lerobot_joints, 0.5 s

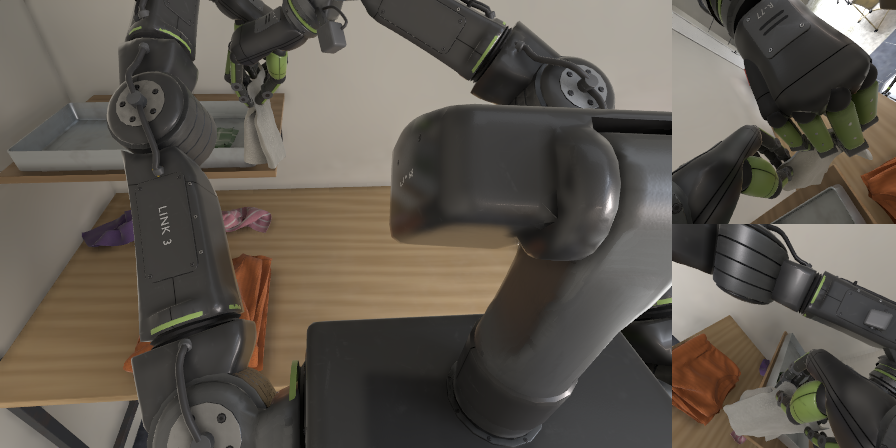R joints 127 -10 -86 46 127 -64 -36, 475 213 561, 33 14 -93, -4 99 13, 0, tips 16 46 121, 20 59 125, 4 60 124, -13 56 122, -28 57 110. L joints 123 17 -80 21 112 -106 -76, 579 220 565, 26 14 -96, -4 99 13, 0, tips 18 -46 122, 23 -60 126, 4 -58 125, -13 -53 122, -28 -55 109. Torso joints 472. Base. Camera -92 130 777, 76 -6 -65, -6 -100 1
{"right_j1.pos": 126.7, "right_j2.pos": -9.5, "right_j3.pos": -86.2, "right_j4.pos": 46.0, "right_j5.pos": 126.5, "right_j6.pos": -64.3, "right_j7.pos": -35.6, "right_grip.pos": 0, "right_thumb_x.pos": 15.5, "right_thumb_y.pos": 45.6, "right_thumb_z.pos": 120.8, "right_index_x.pos": 20.5, "right_index_y.pos": 59.5, "right_index_z.pos": 124.8, "right_middle_x.pos": 3.8, "right_middle_y.pos": 59.6, "right_middle_z.pos": 124.3, "right_ring_x.pos": -12.8, "right_ring_y.pos": 56.4, "right_ring_z.pos": 121.7, "right_little_x.pos": -27.5, "right_little_y.pos": 56.9, "right_little_z.pos": 109.6, "left_j1.pos": 122.7, "left_j2.pos": 17.4, "left_j3.pos": -80.0, "left_j4.pos": 21.3, "left_j5.pos": 112.0, "left_j6.pos": -106.4, "left_j7.pos": -75.9, "left_grip.pos": 0, "left_thumb_x.pos": 17.7, "left_thumb_y.pos": -45.7, "left_thumb_z.pos": 121.7, "left_index_x.pos": 22.8, "left_index_y.pos": -59.6, "left_index_z.pos": 126.0, "left_middle_x.pos": 4.4, "left_middle_y.pos": -57.9, "left_middle_z.pos": 124.8, "left_ring_x.pos": -12.6, "left_ring_y.pos": -53.3, "left_ring_z.pos": 122.0, "left_little_x.pos": -27.9, "left_little_y.pos": -54.7, "left_little_z.pos": 109.4, "t1.pos": 471.9, "forward.pos": 0.0, "left.pos": 0.0, "turn_left.pos": 0.0}

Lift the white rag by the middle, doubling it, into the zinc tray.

{"right_j1.pos": 126.8, "right_j2.pos": -9.6, "right_j3.pos": -86.2, "right_j4.pos": 46.0, "right_j5.pos": 126.5, "right_j6.pos": -64.3, "right_j7.pos": -35.5, "right_grip.pos": 0, "right_thumb_x.pos": 18.0, "right_thumb_y.pos": 65.0, "right_thumb_z.pos": 110.9, "right_index_x.pos": 20.3, "right_index_y.pos": 44.6, "right_index_z.pos": 119.1, "right_middle_x.pos": 3.9, "right_middle_y.pos": 53.6, "right_middle_z.pos": 122.1, "right_ring_x.pos": -12.6, "right_ring_y.pos": 55.6, "right_ring_z.pos": 121.9, "right_little_x.pos": -27.4, "right_little_y.pos": 56.7, "right_little_z.pos": 109.5, "left_j1.pos": 122.7, "left_j2.pos": 17.5, "left_j3.pos": -80.0, "left_j4.pos": 21.3, "left_j5.pos": 112.0, "left_j6.pos": -106.3, "left_j7.pos": -75.9, "left_grip.pos": 0, "left_thumb_x.pos": 18.5, "left_thumb_y.pos": -67.5, "left_thumb_z.pos": 110.4, "left_index_x.pos": 20.3, "left_index_y.pos": -41.4, "left_index_z.pos": 118.9, "left_middle_x.pos": 4.7, "left_middle_y.pos": -50.2, "left_middle_z.pos": 121.6, "left_ring_x.pos": -12.6, "left_ring_y.pos": -53.9, "left_ring_z.pos": 122.0, "left_little_x.pos": -27.9, "left_little_y.pos": -54.6, "left_little_z.pos": 109.4, "t1.pos": 471.9, "forward.pos": 54.7, "left.pos": 121.0, "turn_left.pos": -0.1}
